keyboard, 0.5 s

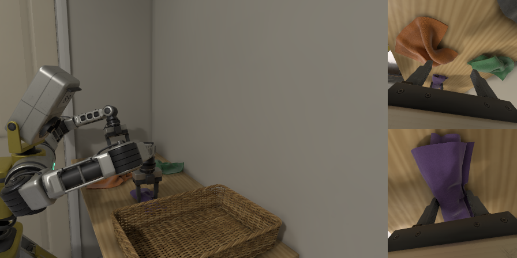R -175 511 994, 0 100 0, 88 0 48, 62. L -368 398 1302, 33 90 -29, 79 -9 61, 86. Base. Camera 532, 1 21 98, 100 -4 0

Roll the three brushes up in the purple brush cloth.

R> r32 w1 L> d57 f2 s49 i5 e2 j5 x8
